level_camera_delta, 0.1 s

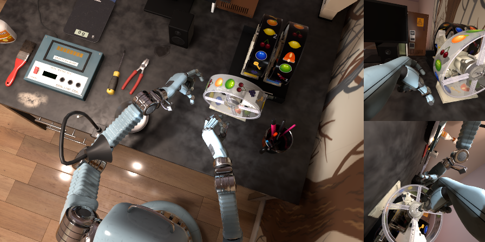R 152 1241 336, 68 25 69, -71 2 70, 0, tips 17 73 126, 17 105 128, 7 68 81, -9 63 72, -20 61 62. L 55 1292 480, 63 73 -26, -38 0 -93, 51, tips 16 -38 127, 16 -141 127, 7 -69 82, -9 -63 72, -20 -61 63. Camera 1381, 0 96 26, 100 0 0

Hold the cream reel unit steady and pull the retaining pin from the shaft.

R498503505498499494500t500500500i499499500m500501501r500500500l501500500 L516512507501499500500t500500500i500499500m500500500r500500500l501500500
